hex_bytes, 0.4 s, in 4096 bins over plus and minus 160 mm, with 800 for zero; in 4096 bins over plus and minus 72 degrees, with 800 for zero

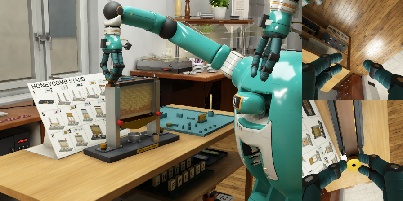R -147 187 1406, -5 99 -13, 67 -7 -74, 18, tips 0 -18 144, 12 17 146, -12 17 146. L 266 115 930, -27 96 -2, -3 -3 -100, 38, tips 0 28 146, 12 -27 146, -12 -27 147. Base. Camera 480, 0 19 98, 100 0 0

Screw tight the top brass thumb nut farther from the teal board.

80D8037FD8057FDD68E258007B781880083B816800834812800800800800800800B2D800800800800800800800800800800800800
